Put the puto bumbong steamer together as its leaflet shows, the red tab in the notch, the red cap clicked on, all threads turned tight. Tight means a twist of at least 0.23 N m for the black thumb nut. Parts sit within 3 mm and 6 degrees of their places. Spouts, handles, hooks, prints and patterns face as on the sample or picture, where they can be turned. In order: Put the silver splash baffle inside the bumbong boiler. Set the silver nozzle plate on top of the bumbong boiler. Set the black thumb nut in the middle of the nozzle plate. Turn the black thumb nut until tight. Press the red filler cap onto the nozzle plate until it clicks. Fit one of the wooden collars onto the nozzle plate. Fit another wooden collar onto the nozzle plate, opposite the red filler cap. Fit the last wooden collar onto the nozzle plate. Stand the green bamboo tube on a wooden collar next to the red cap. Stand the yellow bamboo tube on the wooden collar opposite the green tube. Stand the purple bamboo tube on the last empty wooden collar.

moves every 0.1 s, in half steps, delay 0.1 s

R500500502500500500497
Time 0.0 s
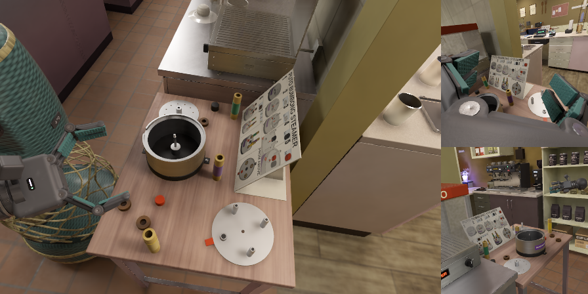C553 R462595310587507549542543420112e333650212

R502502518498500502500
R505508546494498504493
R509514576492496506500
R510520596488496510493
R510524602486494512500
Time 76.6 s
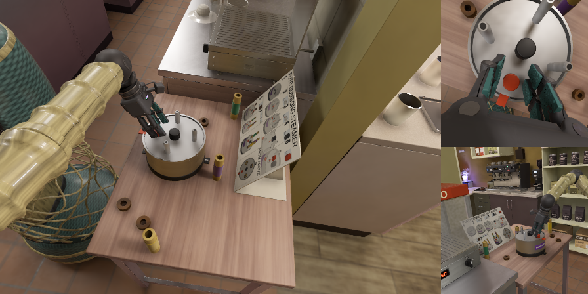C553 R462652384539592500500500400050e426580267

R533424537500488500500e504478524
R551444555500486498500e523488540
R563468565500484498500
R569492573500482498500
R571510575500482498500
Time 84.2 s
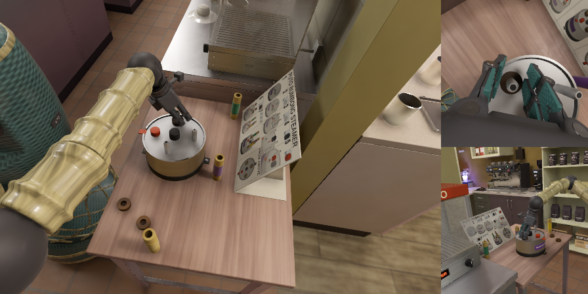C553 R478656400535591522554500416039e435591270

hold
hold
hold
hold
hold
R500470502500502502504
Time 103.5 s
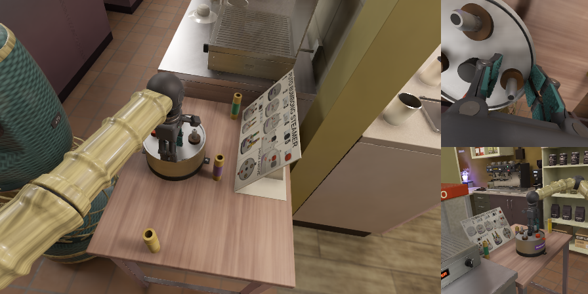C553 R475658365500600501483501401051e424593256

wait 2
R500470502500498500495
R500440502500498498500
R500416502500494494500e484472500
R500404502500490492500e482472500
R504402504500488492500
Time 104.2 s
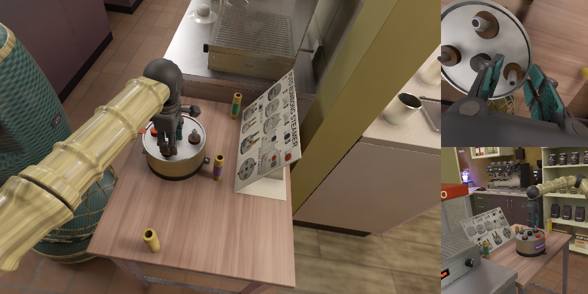C553 R475647365502600501486501401046e422589256

R510410512500486492500
R529440541502486490500
R553476565502486488500
R564500579500484488500e553490563
R564508581500482488500e555498565
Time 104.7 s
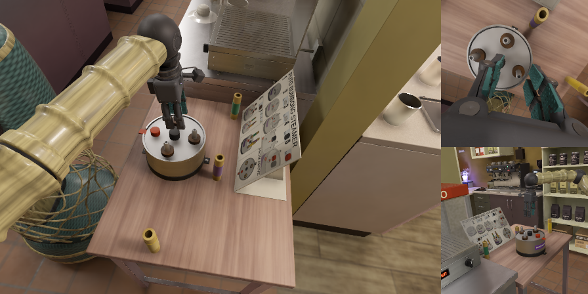C553 R481628373511599503499503400046e423580263

R562514579502482486500e551502563
R562516579502484484500e547504561
R562520579502482486500
R562520579502482486500
R562522579502482484500
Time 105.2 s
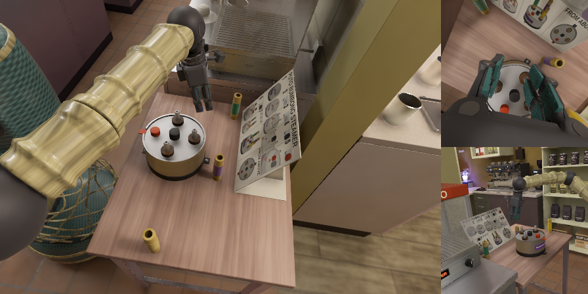C553 R498631395522597507516503401046e437581281

R562524579502482484500
R563528577502484486500
R563530577502484486500
R561530575502484488500
R559532575502486488500e539532561
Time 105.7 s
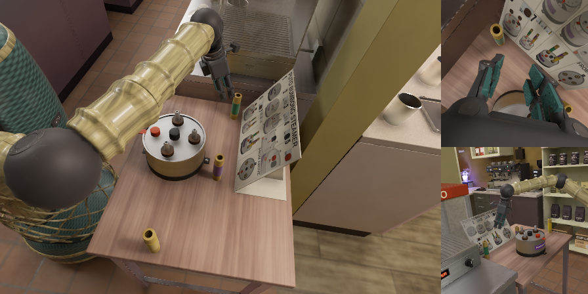C553 R516637417532594512532502405046e448584300

R559536573504488488500e535534559
R553540567502488490500e529530557
R541538553502490492500
R531534539502494492500
R518532520
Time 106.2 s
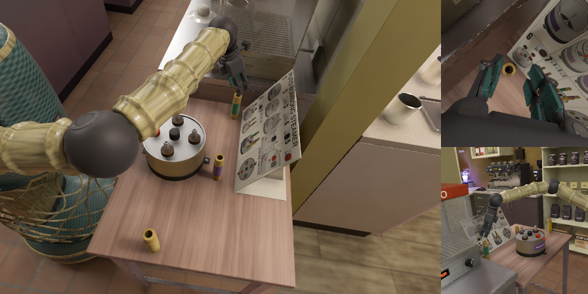C553 R530646435538591518543500410046e457592316

R508526508500498498500
R502512502
hold
hold
hold
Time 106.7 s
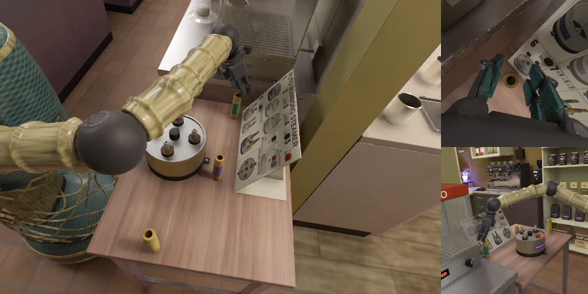C553 R532651438539590519545499411046e458594319

R500522500502500498500
R502544500
R502554500
R500550500
R498538500
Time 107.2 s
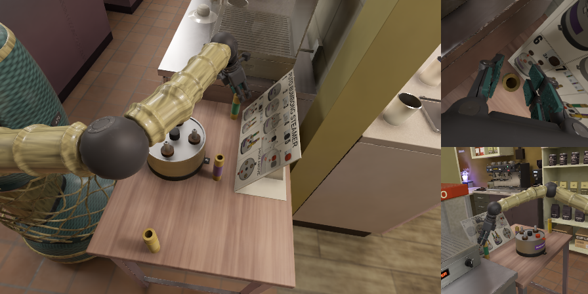C553 R533659438540590520545500410046e459597318

R500524500
R500514500
hold
hold
R500498500500500500476
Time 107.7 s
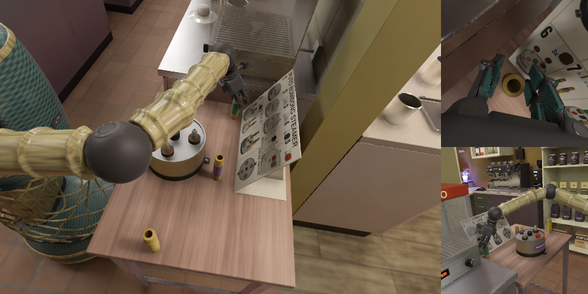C553 R533666438540590520545500410046e460600318

hold
hold
hold
hold
hold
R498474500500500500490
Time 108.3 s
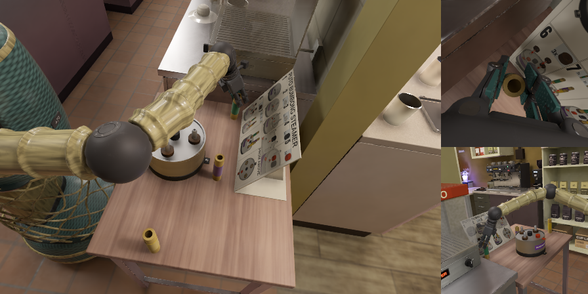C553 R533665438540590520545500410030e460600318

R494448498
R480426488
R466418477500502500500
R453418469e475462460
R445426463500502502500e471464453
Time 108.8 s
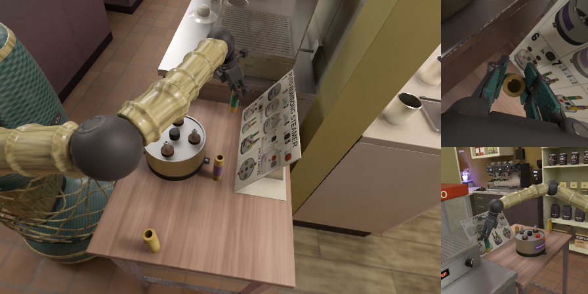C553 R529651435540589520544500410030e457592314

R441436459500502502500e467462449
R435440457e465462447
R431444455500504500500e463466447
R431450453
R429454451498502502500
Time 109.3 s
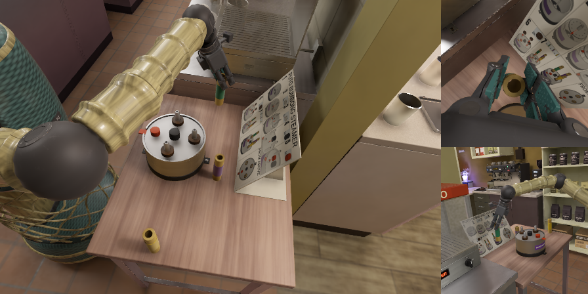C553 R512633424541589519542500409030e447582300

R427456451498502502500
R423460451500502502500
R423464449500502502500
R427470449500502502500
R431480453
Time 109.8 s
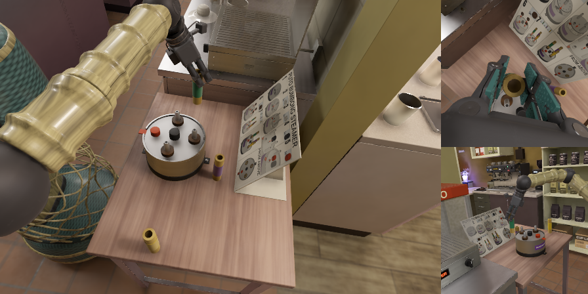C553 R492622410541589518540500408030e435575283

R441494461498502502500e471500457
R455506471
R474516486
R490518494
R498512500
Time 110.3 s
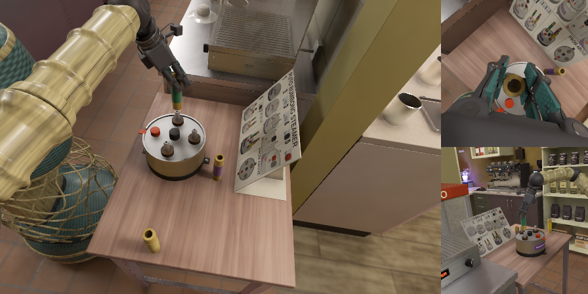C553 R478621400541589517539500408030e427575273

hold
hold
R500500500
hold
R500502500
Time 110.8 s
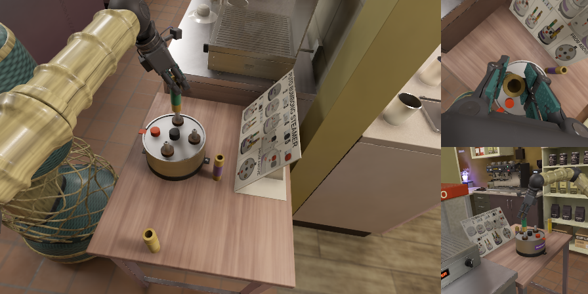C553 R478622400541590517539500408030e428575273

R500506502
R500510502
R500516500
R500520500
R500520500
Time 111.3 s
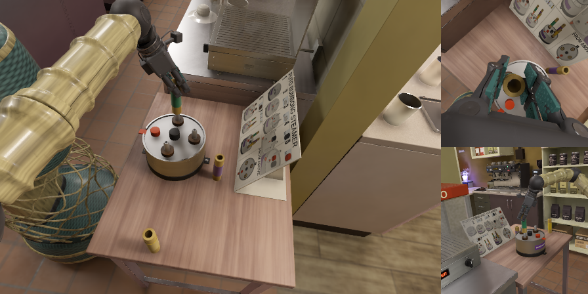C553 R478625400541590517539500408030e428576272

R500522500
R500522500
R500522500
R500520502
R498518502
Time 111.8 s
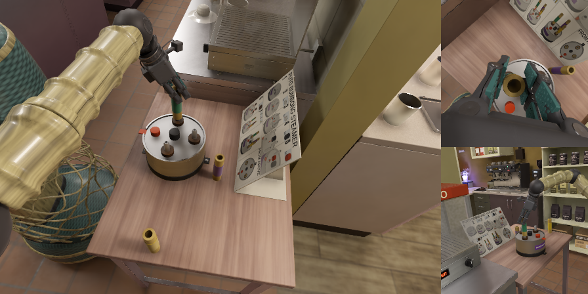C553 R478631400541590517539500408030e429578272

R498514500
hold
hold
hold
R500502502500500500512
hold
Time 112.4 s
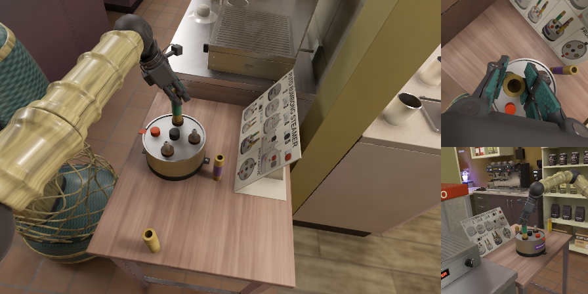C553 R478634400541590517539500408030e430579272

hold
hold
R500498500
hold
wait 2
R500470500
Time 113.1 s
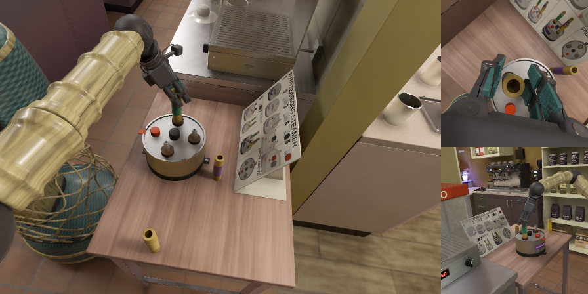C553 R478634400541590517539500408042e430579272

R500440496500502500504e488484500
R496430476500504500500
R495440450500506502500
R494464420500508502500
R490488402500512500500
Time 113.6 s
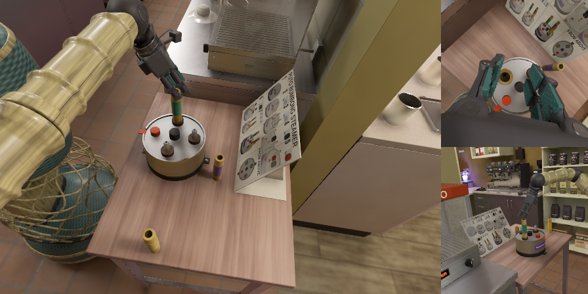C553 R478621394541590516536500407046e424576268

R490502394500514502500e445534423
R492508394498514502500e447538427
R492514394498516502500e443538431
R490516396498518504500
R490518396498518504500
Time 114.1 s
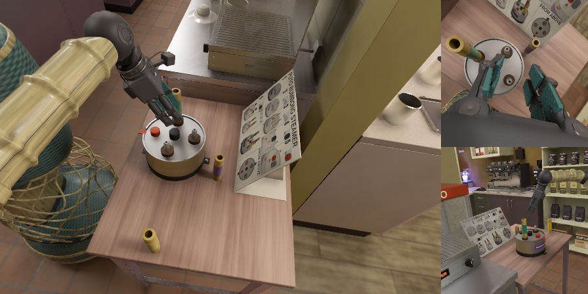C553 R475621365542590511524501403046e409584247

R492520396498518502500
R492524396498518502500
R492526396500518504500e441554447
R492532400500518504500e443558451
R492536400498518502500e443556457
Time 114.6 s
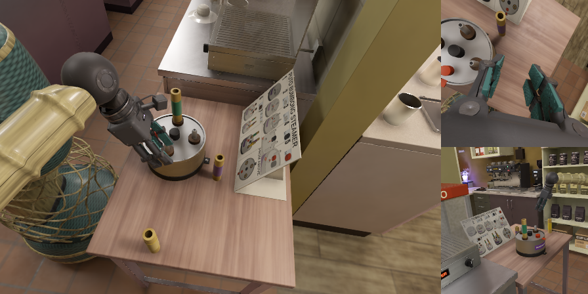C553 R473627336540591504508501400046e392597231

R492538402498516502500
R492542406498516502500
R492550412498516502500
R493558422498512502500
R495560442498510502500
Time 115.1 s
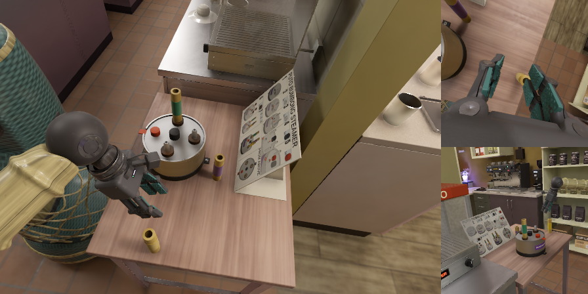C553 R471638309539592498492501400046e375613220

R497554466498508502500
R498542486
R498528496500502500500
R500514500
hold
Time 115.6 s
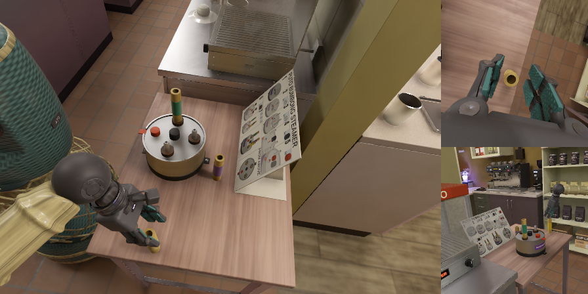C553 R471652300538593495486500401046e368621216

R500498502
hold
hold
hold
R502520500498500500500
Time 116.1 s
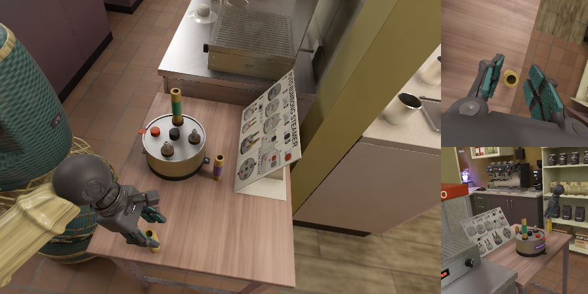C553 R471652300538593495486500401046e368621216

R502540500
R502550502
R500548502
R498536502
R498524500
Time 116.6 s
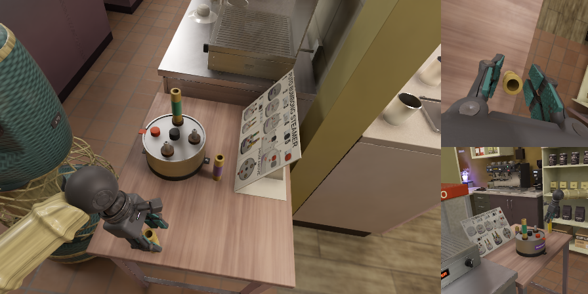C553 R471663300538593494486499401046e368624216

R500512500
hold
hold
R500498502500500498477
hold
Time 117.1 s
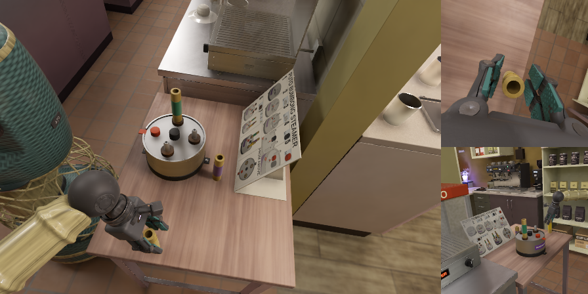C553 R471665300538592494486500401046e367625216

R500498500500500500500
hold
hold
R498500502500500500492
hold
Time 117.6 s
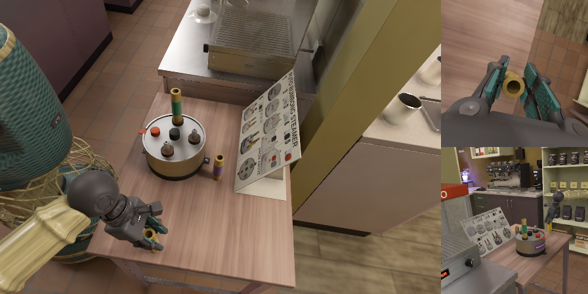C553 R471665299538592494486500401029e367625216

hold
hold
R500474504
R502446508500498500500
R502426524500494500500
R501420540498492500500e534462515
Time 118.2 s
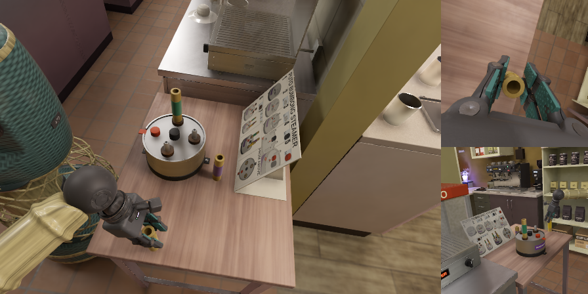C553 R471660300538592495487500401029e368623216

R503422556498490500500e546454521
R505428568500490500500e552450525
R505434574500490500500
R505440578500488500500
R504444582500488500500
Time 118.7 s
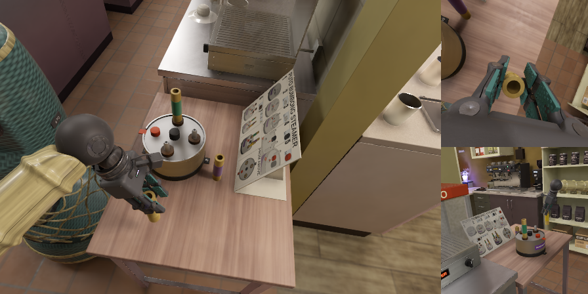C553 R472639316538592497496499400029e380610222

R504450584502488500500
R504452586502486500500
R504456588500486500500
R504460590500488500500e557452551
R506464592500490500500
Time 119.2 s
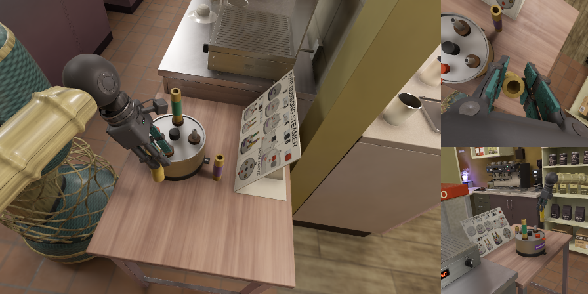C553 R473626339538592502508499400029e394593234

R506472590502490500500
R504478586502490500500
R503492570500492500500
R503506552
R501516530e522502514
